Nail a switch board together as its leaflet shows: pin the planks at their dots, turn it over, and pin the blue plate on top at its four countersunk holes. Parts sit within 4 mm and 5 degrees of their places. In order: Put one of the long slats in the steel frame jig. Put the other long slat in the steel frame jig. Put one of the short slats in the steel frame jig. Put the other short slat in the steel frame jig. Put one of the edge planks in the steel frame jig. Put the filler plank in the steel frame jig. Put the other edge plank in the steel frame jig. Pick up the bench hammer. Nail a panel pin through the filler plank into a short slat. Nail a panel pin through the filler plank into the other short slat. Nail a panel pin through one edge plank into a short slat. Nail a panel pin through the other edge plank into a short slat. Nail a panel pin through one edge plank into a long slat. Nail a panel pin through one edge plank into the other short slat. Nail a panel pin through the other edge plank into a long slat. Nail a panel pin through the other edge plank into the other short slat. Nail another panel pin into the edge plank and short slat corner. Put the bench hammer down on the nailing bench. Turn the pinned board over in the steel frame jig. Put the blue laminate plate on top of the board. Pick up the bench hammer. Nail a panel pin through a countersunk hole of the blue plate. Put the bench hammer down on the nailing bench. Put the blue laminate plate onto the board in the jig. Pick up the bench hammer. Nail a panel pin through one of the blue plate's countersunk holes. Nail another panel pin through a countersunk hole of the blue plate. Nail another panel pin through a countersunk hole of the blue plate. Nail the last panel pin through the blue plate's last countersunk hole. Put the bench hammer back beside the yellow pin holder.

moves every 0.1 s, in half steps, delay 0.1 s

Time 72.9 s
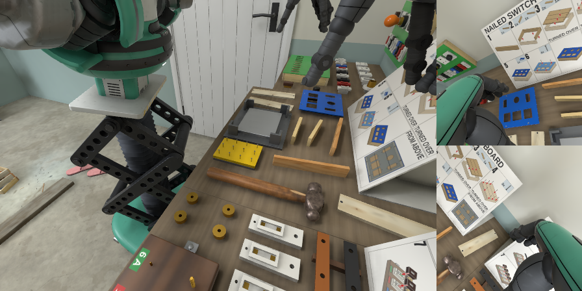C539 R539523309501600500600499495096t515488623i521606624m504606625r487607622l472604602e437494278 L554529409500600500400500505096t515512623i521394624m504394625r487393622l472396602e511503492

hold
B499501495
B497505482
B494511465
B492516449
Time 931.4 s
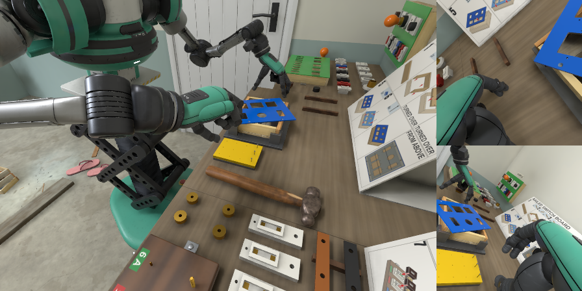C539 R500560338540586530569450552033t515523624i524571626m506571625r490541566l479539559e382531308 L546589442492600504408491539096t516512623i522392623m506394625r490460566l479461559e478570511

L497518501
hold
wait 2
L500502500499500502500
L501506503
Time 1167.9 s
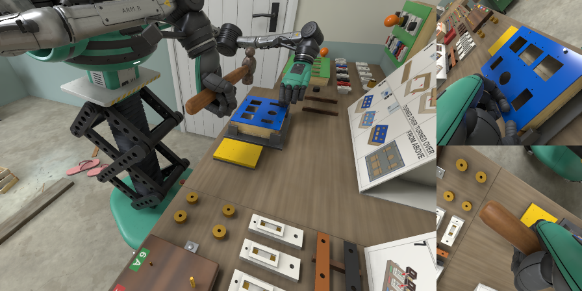C539 R508554343578544455463590524000t515564595i520541564m505541563r490536561l481531559e422514306 L552585407500600499555501584006t517468606i518438608m507457574r490460566l478461559e508550480

R497520566509512495500e547502518 L501522503
R494534609510518491500
R490542633513522490500 Lt500499500
R493540632513522490500
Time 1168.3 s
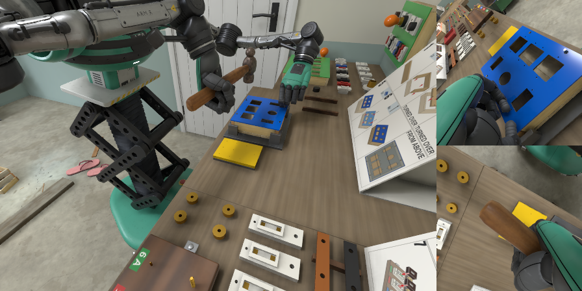C539 R507558354575543450467590528000t515564595i520541564m505541563r490536561l481531559e431515310 L552586406500600499555501584006t517468606i518439608m507457574r490460566l478461559e508550480

R494534613510520491500
R500508581514514489500 Li498494505
R505466548520506485500
R498518504504502502500
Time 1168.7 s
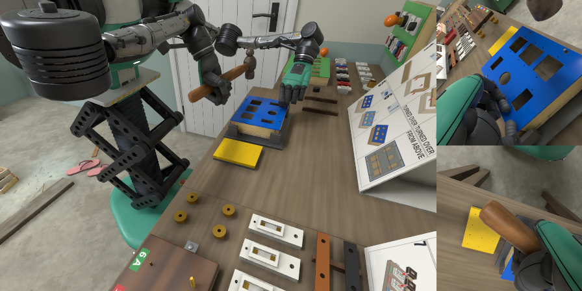C539 R506565377570541442477591535000t515564595i520541564m505541563r490536561l481531559e449520322 L552586406500600499555501583005t517467606i518439608m507457574r490460566l478461559e508550480

R475666456468500538500
R476656459469500537500i501501500m500499501r500502498e515548526
R510444513517500486500i502501500m500498502r501503497
R518382530529498473500i503501499r501504498 L500522504t500501501
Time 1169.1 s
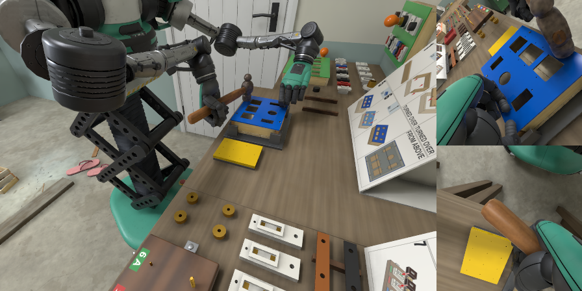C539 R503583373564542436465590525000t515564595i520542564m505541563r490535561l481531559e452527326 L552586406500600499555501584005t517467606i518439607m507457574r490460566l478461559e508550480

R491558485487498514500m501496501r501503496 Li498493506
R481624468476498529500m502495500r500502495
R514442513517500486500i499499499r500501493
R520382529529500473500
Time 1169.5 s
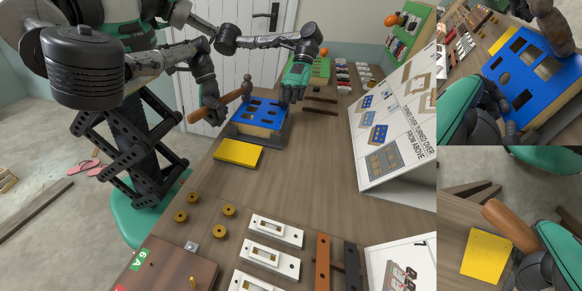C539 R503583373564543436465590525000t515564596i522543564m506541563r491537562l481531560e452527326 L552586406500600499555501584005t517468606i518439608m507457574r490460566l478461559e508550480

R492558483485500513500i498499500m500499502r499500497e515512522
R479624467475500528500r498502496e516536524
R514440513515500485500i498500500m499498502r497502495e494476493
R520380529529498473500i499500499m499496501r497502495e485460480
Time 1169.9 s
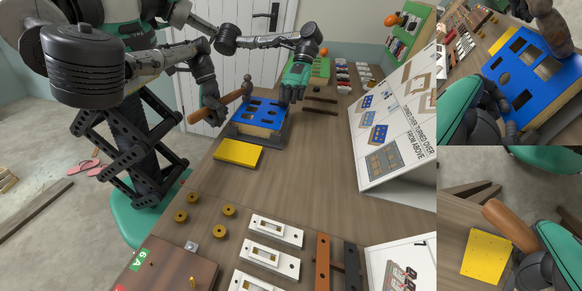C539 R502584373564542436465590525000t515564595i520542564m505541563r491536561l481531560e452526326 L552586406500600499555501584005t517468606i518439608m507457574r490460566l478461559e508550480

R492556483487498514500i500500499r498501493e509520519
R479624467476498529500i502500498m501495499r499501493
R514442513515500485500
R520382529527500473500i501500500m501499501r502503497
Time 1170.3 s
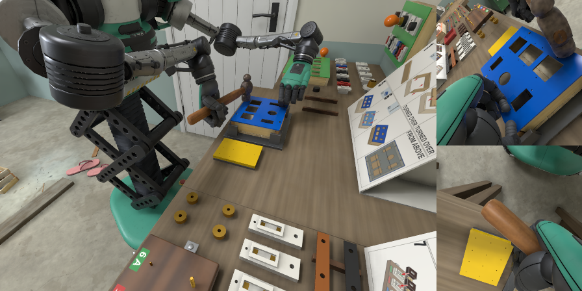C539 R502584373564543436465590525000t515564595i520542564m505540563r489535561l480531559e452526325 L552586406500600499555501583005t517468606i518439608m507457574r490460566l478461559e508550480

R493556486487500514500m501499501r503504497
R481622470476500529500m502498501r503504498
R514442513515500485500i500500499m502496501 Li498493505
R522380529527498473500m501496501r500502496
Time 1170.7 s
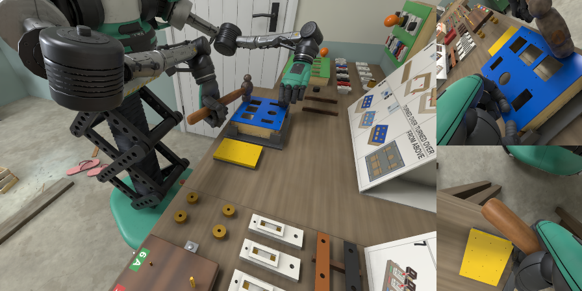C539 R502584373564543436465590526000t515564595i521542564m506541563r492537562l481531560e452527325 L552586406500600499555501584005t517468606i518439608m507457574r490460566l478461559e508550480

R493556486485500513500i499500499m501495500r497501494e514512519
R481622470475500528500m499499501r497500496
R514440513515500485500r496501495
R520382529529498473500i501499499m499498501r496501494 Li498493506
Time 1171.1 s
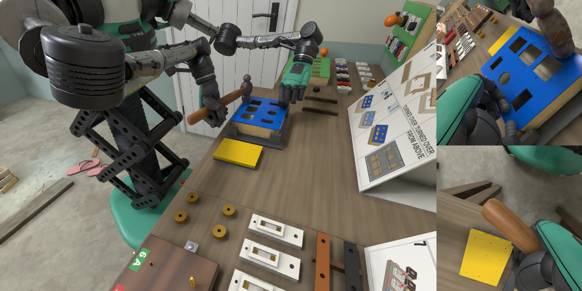C539 R502584373564542436465590525000t515564595i520542564m505540563r491536561l481531560e452526326 L552586407500600499555501584005t517468606i518438607m507457574r490460566l478461559e508550480

R494558484487500514500m500496501r497501493
R481624470475500528500i502499499m501495500r499501493
R515440515515500485500r501502493l502501498
R522380529527498473500
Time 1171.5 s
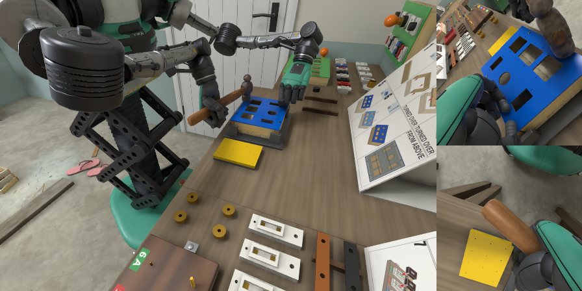C539 R502584373564543436465590525000t515564596i521542564m505540563r489535561l480531559e452527326 L552585406500600499555501584005t517468606i518438608m507457574r490460566l478461559e508550480

R492556483485500513500i499501500m501499502r502504498e514514519
R481622470475500528500i498501499m501499501r502504499
R516440514516500483500i497501499m501498501r502504499 Lt501500500
R522380529530498472500i498501499m501497501r500503497
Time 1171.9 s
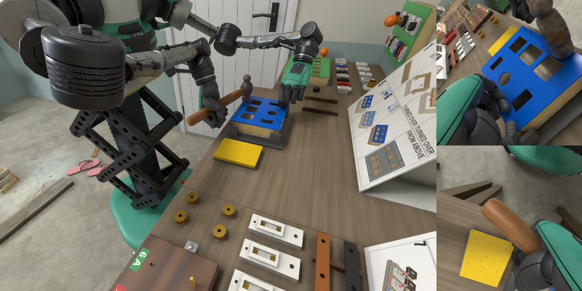C539 R502584373564543436465590525000t515564595i521542564m506541563r491536562l481531560e452527326 L552586406500600499555501584006t517468606i518438608m507457574r490460566l478461559e508550480

R492556483487500514500m501495501r499502495
R481622470475500528500i501500499m500495500r497501493
R515440515515500485500e495476496 Lt499500500
R522380529527498473500i503499500m500499501r498501496 Li498492506
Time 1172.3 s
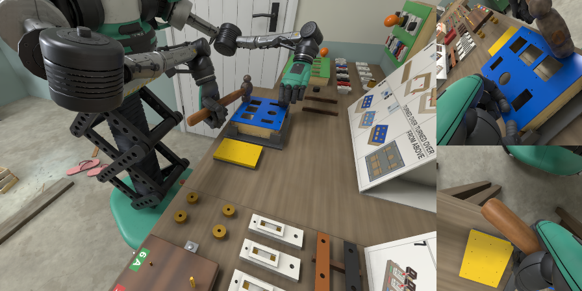C539 R502585373564543436465590526000t515564595i519543564m505540563r491537561l481532560e452527325 L552586406500600499555501584005t518468606i518438608m507457574r490460566l478461559e508550480

R493556486487498514500i503499500r499502494
R481622470476500529500m501498501r500502494
R515438515515500485500i501499499m501496501r500501493 L504524502
R531320544540500459500i500499499m501496501r501501493
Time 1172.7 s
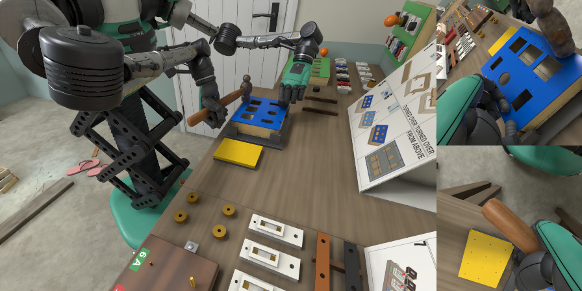C539 R502585373564543436465590526000t515564596i522542564m505541563r490536561l481531559e451527325 L552586406500600499555501583005t517468606i518438608m507457574r490460566l478461559e508550480

R517390525525500474500i498499498m501495500r501501492
R503490469502494501500
R510494408492484509500
R514464369493478510500e400462430
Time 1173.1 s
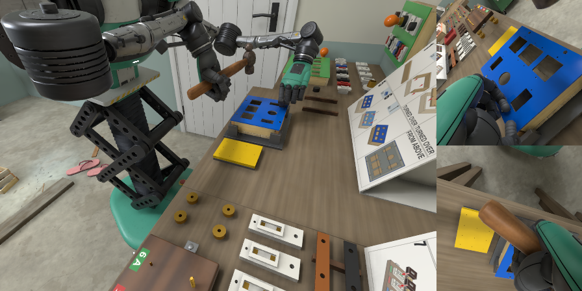C539 R505564377571542443478590538000t515563595i520541564m506541562r491536560l481532559e448520321 L552586407500600499555501583005t517468606i518438608m507457574r490460566l478461559e508550479

R510452358496476509500e385460434
R509458375499478508500
R509468404499484506500
R509480440500490504500
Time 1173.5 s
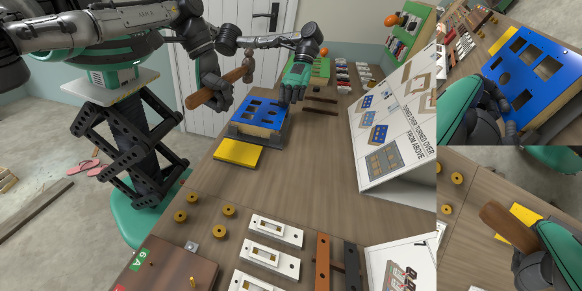C539 R507557350577543452466590527000t515563595i520541563m506541562r491536560l481532560e427514308 L552586406500600499555501583005t517468606i518438608m507457574r490460566l478461559e508550480

R507490475
hold
Lt501500500
hold
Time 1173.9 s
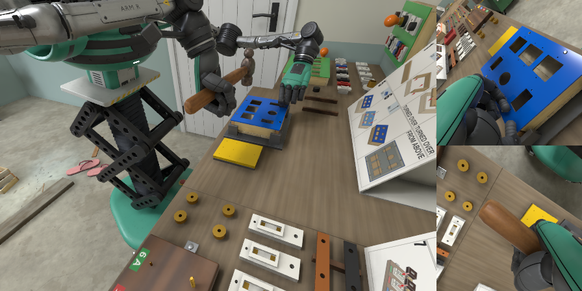C539 R508554343578544455463590523000t515563595i520541563m506541562r491536560l481532560e422513306 L552586406500600499555501583005t517468606i518438608m507457574r490460566l478461559e508550480

L503520503i497493506
L501500503t500500501
L502476505
L504446517503498499500
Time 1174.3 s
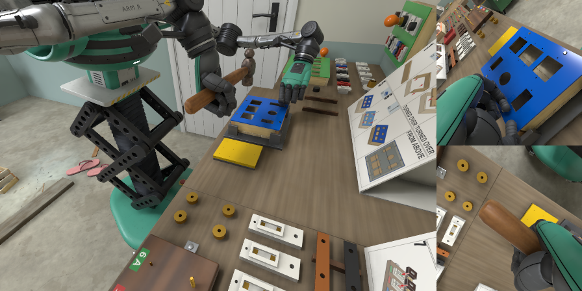C539 R508554343578544455463590523000t515563595i520541563m506541562r491536560l481532560e422513306 L552585407500600500555500584007t518468607i517436611m507457574r490460566l478461559e508550480

L506426537501494498500t500500499i499498501
L510438568501490498500t500500499i501504497
L514468593500488500500i501505496e491500561
L517488606501486503500i501505496
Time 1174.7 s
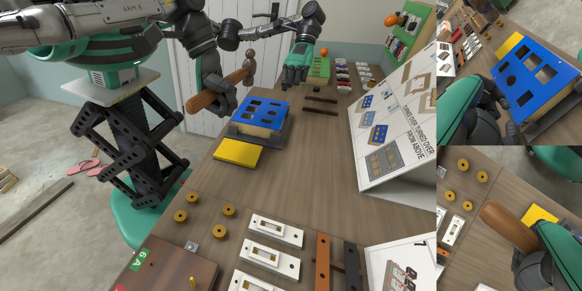C539 R508554343578544455463590523000t515563595i520541563m506541562r491536560l481532560e422513306 L554573416501600501551499586008t518468606i517434612m507457574r490460566l478461559e509546486

L518492604502486501500i501504497
L517492595502488501500
L513492584502490501500
L511494566502490501500
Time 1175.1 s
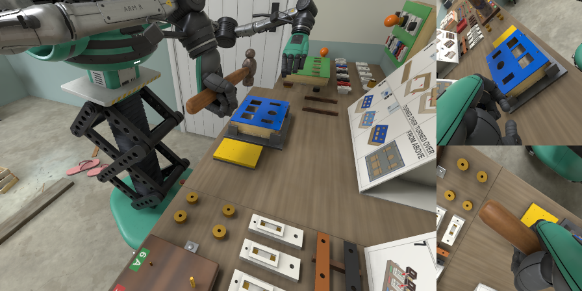C539 R508554343578544455463590523000t515563595i520541563m506541562r491536560l481532560e422513306 L557571436500600501543499590005t518468606i518438608m507457574r490460566l478461559e506546499

L506496546
L502500525
hold
L500498500500498500500
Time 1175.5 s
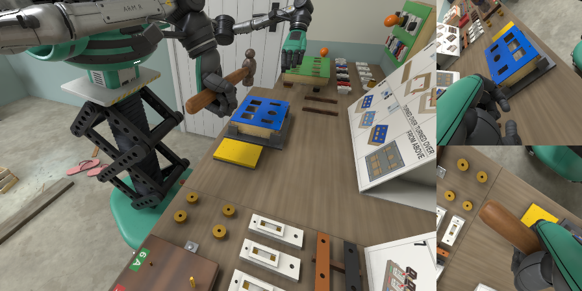C539 R508554343578544455463590523000t515563595i520541563m506541562r491536560l481532560e422513306 L559571445500600502540499592005t518468606i518438608m507457574r490460566l478461559e504545506

hold
hold
L492500494497502492500
L484500486492502483500
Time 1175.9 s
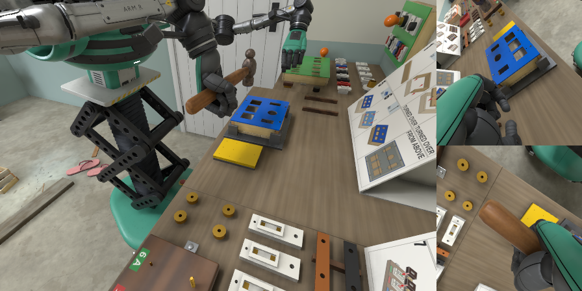C539 R508554343578544455463590523000t515563595i520541563m506541562r491536560l481532560e422513306 L559570445500600501539499592005t518468606i518438608m507457574r490460566l478461559e504545506

L477500479488504473500
L474498475486504468500
L471498472482504466500e460524537
L471500472482504466500e458524536
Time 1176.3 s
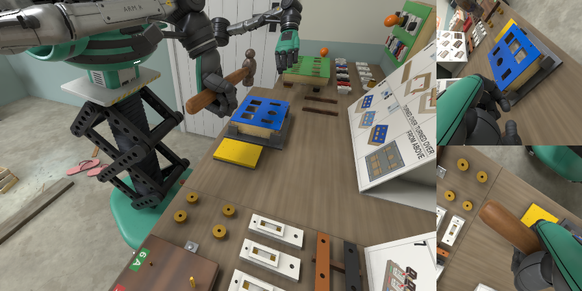C539 R508554343578544455463590523000t515563595i520541563m506541562r491536560l481532560e422513306 L555570440520598493541498591005t518468606i518438608m507457574r490460566l478461559e499548512

L470502474482504466500e458522536
L472500475482504466500
L473500473482504466500
L473500473482504466500
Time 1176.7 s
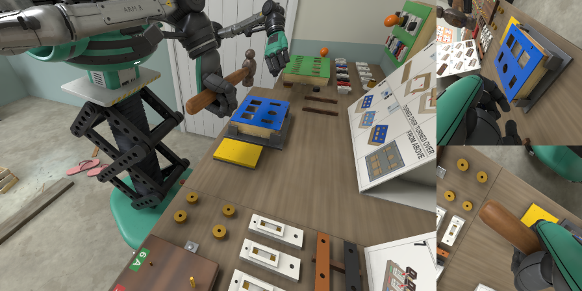C539 R508555343578544455463590523000t515563595i520541563m506541562r491536560l481532560e422513306 L550570434542589480543500590005t518468606i518438608m507457574r490460566l478461559e491553520

L471502472484504467500
L471502472484504467500
L472502470482504466500
L472506468482504466500
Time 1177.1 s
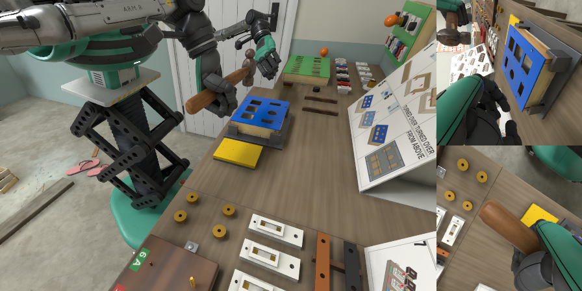C539 R508554343578544455463590523000t515563595i520541563m506541562r491536560l481532560e422513306 L545570427560574469546500589005t518468606i518438608m507457574r490460566l478461559e482556525

L473514458483502464500
L473522447483500464500
L473528438482498466500
L473532436484496467500
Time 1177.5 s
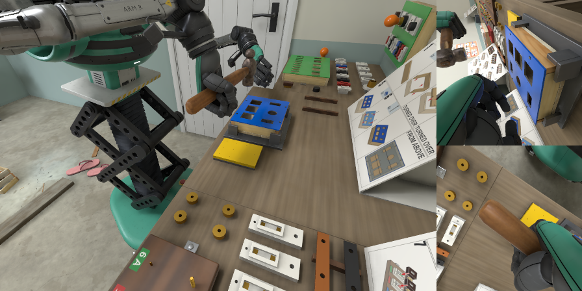C539 R508554343578544455463590523000t515563595i520541563m506541562r491536560l481532560e422513306 L541572418576553461546499589005t518468606i518438608m507457574r490460566l478461559e473562525

L476540444486496472500
L483548460489498480500
L491548481494500489500
L496540494
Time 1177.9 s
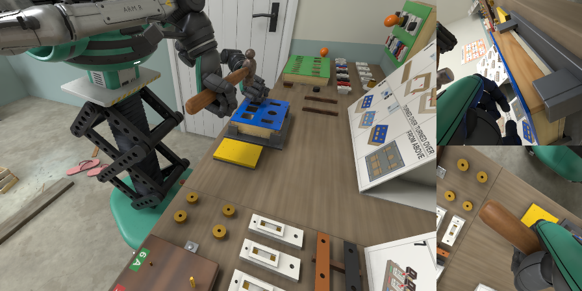C539 R508555343578544455463590523000t515563595i520541563m506541562r491536560l481532560e422513306 L537580407584535459544499590005t518468606i518438608m507457574r490460566l478461559e464572518

L498522499
hold
L499508502t501500500
hold
R500498500
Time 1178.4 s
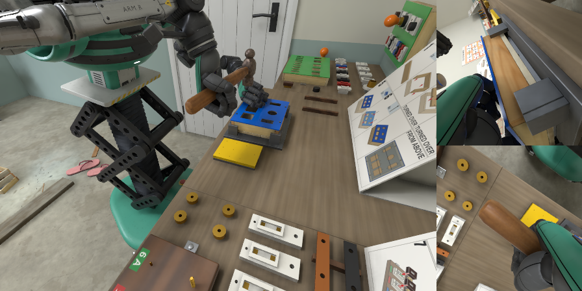C539 R508554343578544455463590523000t515563595i520541563m506541562r491536560l481532560e422513306 L537583407585533458545499590005t517468606i518438608m507457574r490460566l478461559e462572518

R521502507507494499500
R561512520510482498500 Lt501500501
R599520532512472497500 L500508500t502500501
R624526541514466497500
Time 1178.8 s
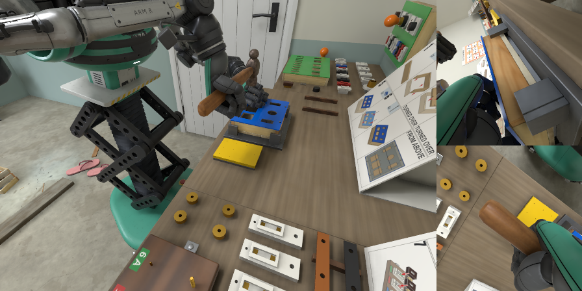C539 R516556345581544461461590522000t515563595i520541563m506541562r491536560l481532560e425514307 L537583407585533458544499590005t517468606i518438608m507457574r490460566l478461559e462572518

R634528543515462496500e576514540
R638528545515460496500 Li500500499
R636528544516458494500
R636528544515458496500
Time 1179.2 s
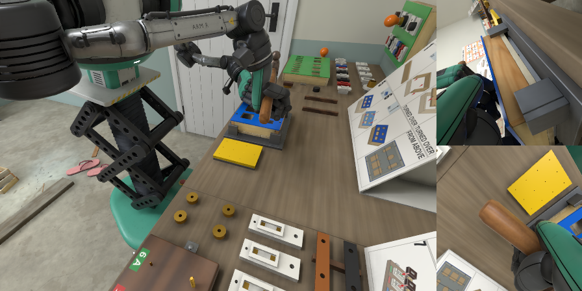C539 R543562355588545486458589517000t515563595i520541563m506541562r491536560l481532560e441516315 L537583407585533458544499590005t517468606i518438608m507457574r490460566l478461559e462572518

R625524539513462495500
R607520536512468497500 Lt503501501
R570496529517478496500
R531456524525488498500 Lt503501502i500500501
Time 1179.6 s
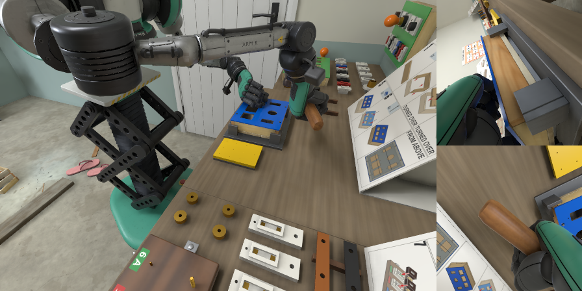C539 R567568363590543510457589511000t515563595i520541563m506541562r491536560l481532560e456522329 L537583407585533458544499590005t517467606i518438607m507457574r490460566l478461559e462572518

R510516498500496500500
R511666455450500500500e526540544
R509660460454500502500e523536538
R495444517523500501500e495482482 Lt504500501
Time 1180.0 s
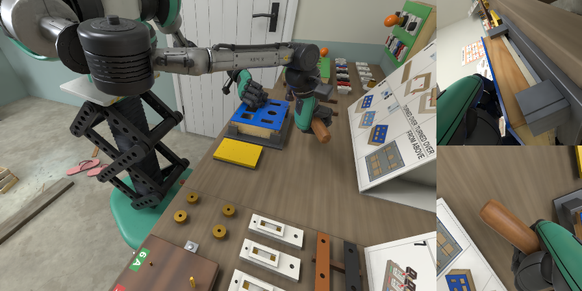C539 R571584359590543505457590496000t515563595i520541563m506540562r491535560l481532560e460525335 L536583407585533458544499590006t517468607i518438608m507457574r490460566l478461559e462572518

R487380529539500502500i501501500m500500501r498504499e487468466 Lt504500501
R502552481478500499500i501502500r498504500e513516521 Lt504501501
R504628467463500504500i501502500m500498502r497504500
R498448519523498501500m500497502r498504499
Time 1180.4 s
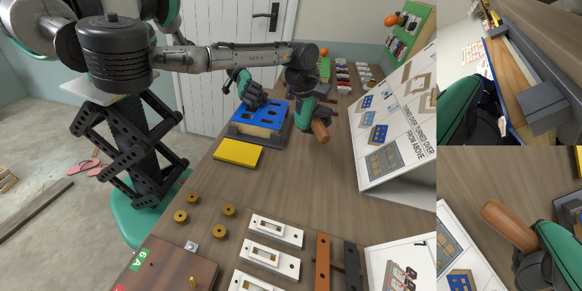C539 R570584359590544505457590496000t515564595i521542564m505541563r490537562l481532560e460524335 L536583407585533458545499590006t517468608i518438608m507457574r490460566l478461559e462572518

R493378532537498501500m500496501r499502496 Lt504500500
R501552483478500499500i500500499m500495500r500501493
R501628468463500504500i499499500m500499501r501499496 Lt504501501
R496450518523500501500i499498500m501498501r502500493e496482483 Lt504500500i500500499
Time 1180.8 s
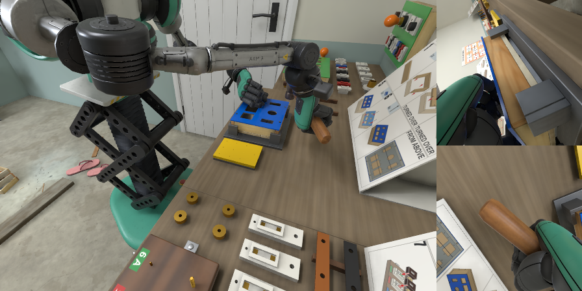C539 R570584359590544505457590496000t515564595i521543564m505541563r489537562l480531560e460525335 L536583407585533458545499590006t517468607i518438608m507457574r490460566l478461559e462572518

R493380532538498499500i499498499m501497501r503501492e488458467
R505552485481500498500i500498499e515510522
R502628470463498504500m501495500e522536536 Li500501500
R496448518523498503500i501499498m501495499r499501493 Lt504500501
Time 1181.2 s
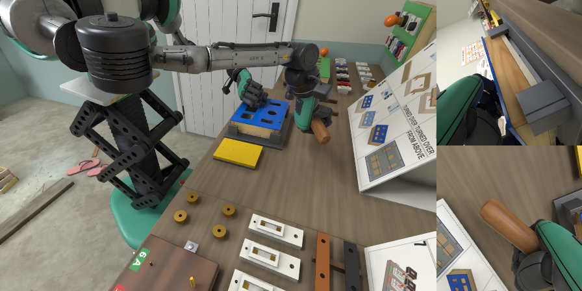C539 R570584359590543505457590497000t515564595i520541564m506541563r492535560l481531559e460524335 L536583407585533458545499590006t517468606i518438607m507457574r490460566l478461559e462572518

R493378530537498501500
R504554482479500497500i500502500m500499502r497503498
R502628470463500504500r496504500 Li500500501
R497448521523500503500i500503500m499498502r496504501e496482485
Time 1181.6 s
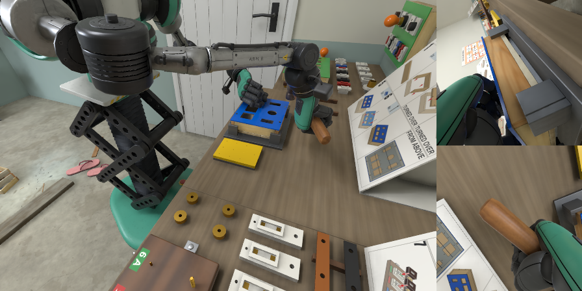C539 R570584359590543505457590496000t515564595i521542564m505541563r491535561l481532560e460524335 L536583407585533458545499590006t517468607i518439607m507457574r490460566l478461559e462572518

R495380533538500499500i500502499m499497501r497504499e488460467
R503554484481500498500m500495501r499502496e513512521
R501628468463498504500i501500499m501495500r501501494e520536535 Lt505502502
R496448518523498501500e496488485
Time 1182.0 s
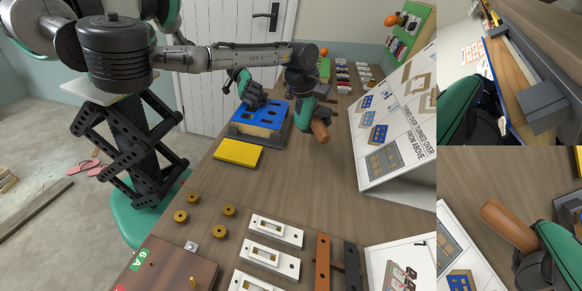C539 R570584359590543505457590497000t515564595i520543564m505541563r488538562l480532560e460524335 L536583407585533458545499590006t518468607i518438608m507457574r490460566l478461559e462572518

R488322547556498501500e481450454 Li500500499
R492386529535498500500i500499500m500499501r501500496e492472479
R511492509507510503500i499498500r501501495
R549500517505532502500i499498500m500497502r502501493
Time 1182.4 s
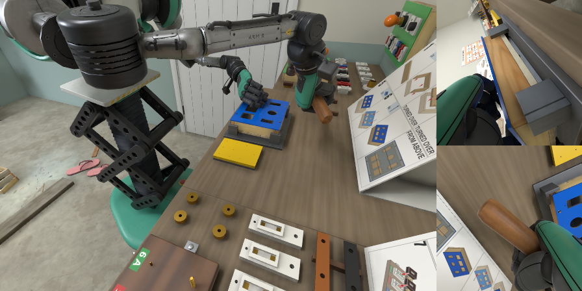C539 R569564365590541514457589515000t515564595i521542564m505541563r490537562l480532560e458520331 L536583407585533458545499590006t518468607i518438607m507457574r490460566l478461559e462572517

R565470535511544500500i499498499m501496501r502501492
R555464535513540501500r501501492
R532474521511528500500m501495500r500501492
R514486508
